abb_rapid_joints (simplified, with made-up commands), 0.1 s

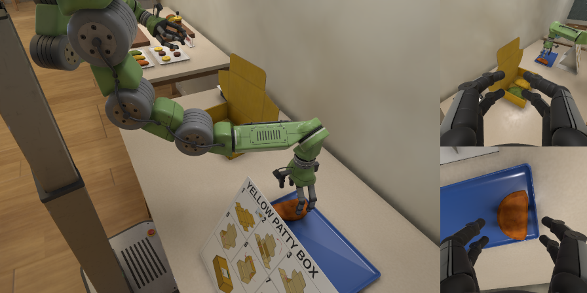R joints 33 7 38 49 38 -115 -67, 478 -453 884, 0 0 -100, 31 95 0, 96, tips 18 -56 147, 18 56 147, -18 56 147, -18 -55 147. L joints 42 -33 96 40 123 -137 60, 476 247 1172, 44 -82 -38, -88 -47 0, 30, tips 18 23 147, 18 -23 146, -18 -23 147, -18 23 147. Torso joints 827. Base. Camera -75 -823 1618, 44 63 -65, 82 -57 0
T_ROB_R: MoveAbsJ [33.0,7.0,38.0,48.6,38.2,-114.5,-67.0], v10, fine, tool0;
T_ROB_R: g_MoveTo 96.1;
T_ROB_R: Set_thumb [18.2,-56.1,146.9];
T_ROB_R: Set_index [18.4,56.0,146.9];
T_ROB_R: Set_middle [-18.4,56.0,146.9];
T_ROB_R: Set_ring [-18.4,-55.4,146.7];
T_ROB_L: MoveAbsJ [41.9,-32.6,96.4,40.0,122.9,-137.3,60.2], v10, fine, tool0;
T_ROB_L: g_MoveTo 29.7;
T_ROB_L: Set_thumb [18.3,23.1,146.7];
T_ROB_L: Set_index [18.4,-22.6,146.5];
T_ROB_L: Set_middle [-18.4,-23.4,146.5];
T_ROB_L: Set_ring [-18.4,22.6,146.8];
Set_torso [827.3];
Set_base [0.0,0.0,0.0];

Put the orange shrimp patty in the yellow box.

T_ROB_R: MoveAbsJ [33.2,9.9,31.4,46.3,33.6,-105.6,-72.4], v300, fine, tool0;
T_ROB_R: g_MoveTo 96.3;
T_ROB_R: Set_thumb [18.2,-56.2,146.9];
T_ROB_R: Set_index [18.4,56.3,146.8];
T_ROB_R: Set_middle [-18.4,56.3,146.9];
T_ROB_R: Set_ring [-18.4,-55.7,146.7];
T_ROB_L: MoveAbsJ [41.9,-32.7,96.4,40.0,123.0,-137.4,60.2], v10, fine, tool0;
T_ROB_L: Set_thumb [18.3,23.2,146.7];
T_ROB_L: Set_index [18.4,-22.7,146.4];
T_ROB_L: Set_middle [-18.4,-24.1,147.1];
T_ROB_L: Set_ring [-18.4,22.3,146.1];
Set_base [0.0,-0.1,0.0];
